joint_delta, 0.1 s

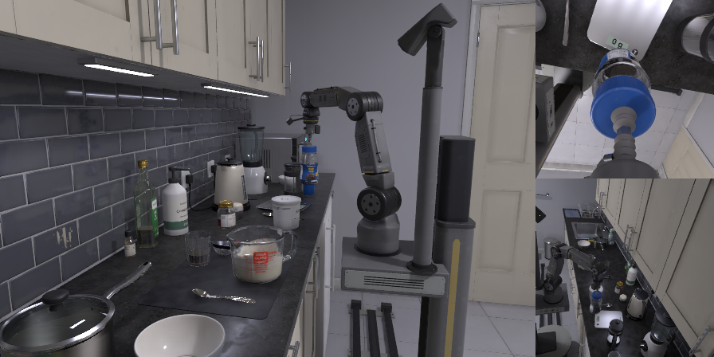R joints 33 8 -21 84 2 85 101, 335 -344 294, 4 -6 -100, 42 -90 7, 0. Torso joints 457. Base. Camera 172 1309 442, 21 -96 -17, -98 -21 -1

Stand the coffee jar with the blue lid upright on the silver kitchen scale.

R488558513456518489497500 B500500500
